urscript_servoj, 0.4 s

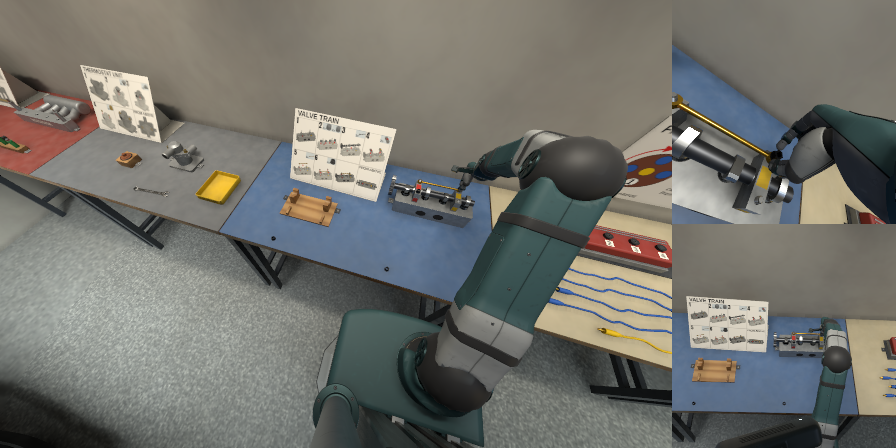R joints 12 39 93 11 0, 693 -117 146, 0 0 -100, 98 -21 0, 8, tips 14 30 124, 18 62 125, 6 44 71. Torso joints 702. Base. Camera 8 191 780, 52 14 -84, 26 -97 0
servoj([0.2071, 0.6810, 1.6262, 0.1931, 0.0015])
rq_move(234)
set_thumb([0.014, 0.030, 0.124])
set_index([0.018, 0.062, 0.125])
set_middle([0.006, 0.044, 0.071])
set_torso([0.702])
set_base([0.000, 0.000, 0.0000])

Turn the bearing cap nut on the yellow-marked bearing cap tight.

rq_move(255)
set_thumb([0.007, 0.040, 0.123])
set_index([0.025, 0.052, 0.124])
set_middle([0.006, 0.044, 0.070])
set_base([0.000, 0.000, -0.0005])
